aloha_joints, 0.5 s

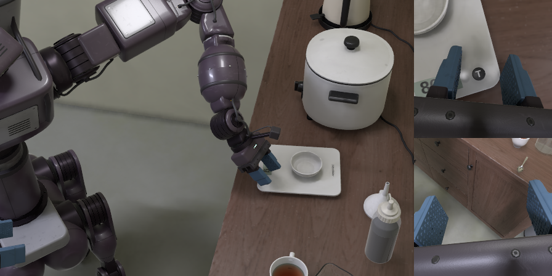R joints 52 39 -2 128 -87 71 -37, 561 -91 267, 12 95 -29, 95 -3 30, 94. L joints -24 95 18 119 30 -46 -92, 551 567 57, 62 33 -71, 48 -88 1, 47. Torso joints 146. Camera 1498 -161 1422, -60 35 -72, 53 85 -3
[-0.416, 1.665, 0.318, 2.073, 0.530, -0.809, -1.600, 0.50, 0.905, 0.684, -0.035, 2.240, -1.516, 1.236, -0.648, 1.00, 0.146]

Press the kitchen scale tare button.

[-0.362, 1.677, 0.232, 2.065, 0.490, -0.798, -1.553, 0.00, 0.905, 0.684, -0.035, 2.240, -1.516, 1.236, -0.648, 1.00, 0.146]
